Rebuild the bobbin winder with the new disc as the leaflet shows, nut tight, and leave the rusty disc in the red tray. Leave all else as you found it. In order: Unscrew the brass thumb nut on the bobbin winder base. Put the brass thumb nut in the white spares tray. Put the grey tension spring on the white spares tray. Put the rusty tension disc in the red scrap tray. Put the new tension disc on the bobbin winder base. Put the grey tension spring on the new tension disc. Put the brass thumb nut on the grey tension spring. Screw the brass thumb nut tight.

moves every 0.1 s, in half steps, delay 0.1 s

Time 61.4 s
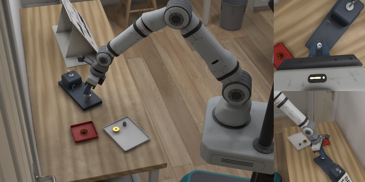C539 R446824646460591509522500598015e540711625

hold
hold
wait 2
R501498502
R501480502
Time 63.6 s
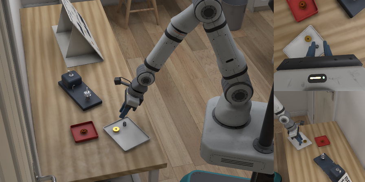C539 R488827608459591500498500600025e562695609

hold
hold
hold
R499512498
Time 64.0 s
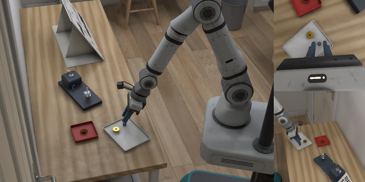C539 R489829607460591499497500600025e562696609

R501524497
R502532499
R502530499
R500522500
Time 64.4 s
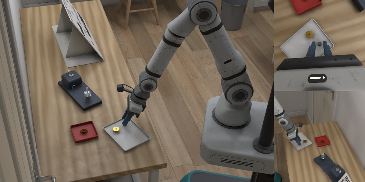C539 R490834607460592499497500600025e556698609

R500512500
R500504500
hold
hold
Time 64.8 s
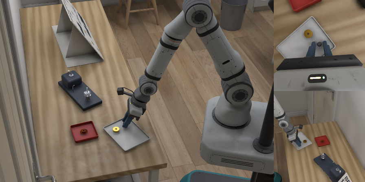C539 R490837607460591499497500600025e555699609

R500500500500500500484
hold
hold
hold
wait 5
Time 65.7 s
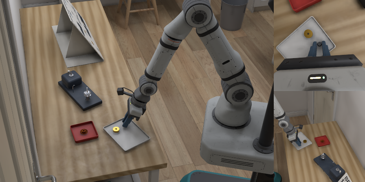C539 R490837607460591499497500600014e555699609

hold
hold
R500500500500500500492
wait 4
R500478500
R499456503
R488442512501502502500
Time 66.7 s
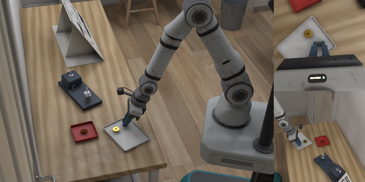C539 R489834607460591499497500600013e559697609

R470444527500506500500
R445450549500512500500
R429456570500516500500
R417458579500516500500
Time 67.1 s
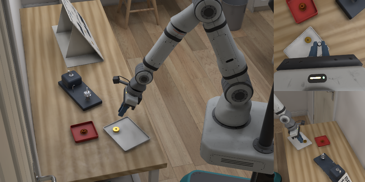C539 R483824612459591501502500600013e563695611

R416458580500516500500
R416458580501514502500
R417464579501514502500
R418478577500512500500
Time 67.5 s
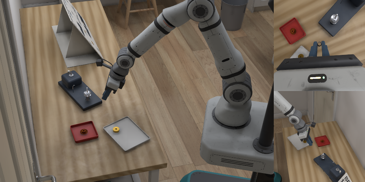C539 R463814631460591505514500599013e555699618

R424492570500510500500
R442502555501508502500
R461504535501506502500
R481502517
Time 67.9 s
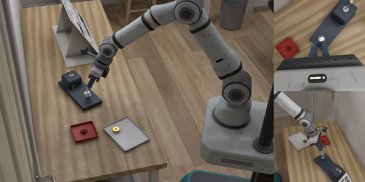C539 R449813644460591508521501598013e546705623

hold
hold
hold
hold
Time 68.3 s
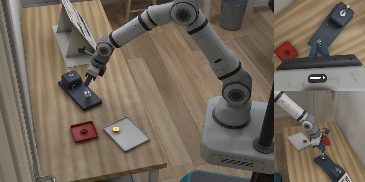C539 R448813646460591509522500598013e546706624

hold
R500510500
R500518500
R500520500
R502514499
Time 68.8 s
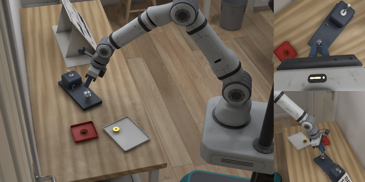C539 R448815646460591509522500598013e545707624

R502508499
R499502498
hold
hold
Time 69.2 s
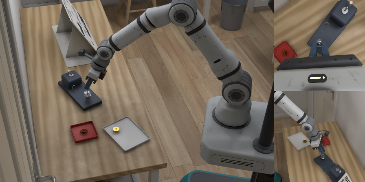C539 R448817645460591509522500598013e544707624

R501506502
R501512502
R501516502
R500518500
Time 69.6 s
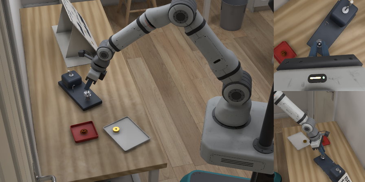C539 R448819646460591509522500598013e543708624

R500516500
R500512500
R500508500
R500508500
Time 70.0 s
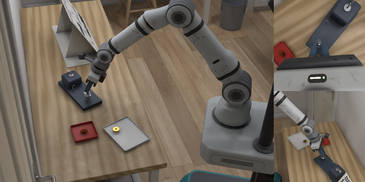C539 R448822646460591509522500598013e541709625

hold
hold
hold
R502500499500500500512
hold
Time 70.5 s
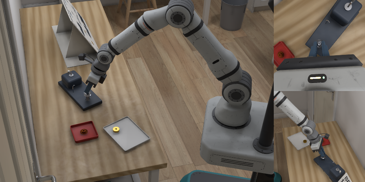C539 R447822646460591509522500598013e541709625

hold
hold
R500496500
R500480500
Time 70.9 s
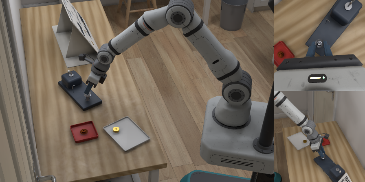C539 R448822646460591509522500598025e541709625

R500462500
R502452499
R506452493501500497513
R517468475499496492500
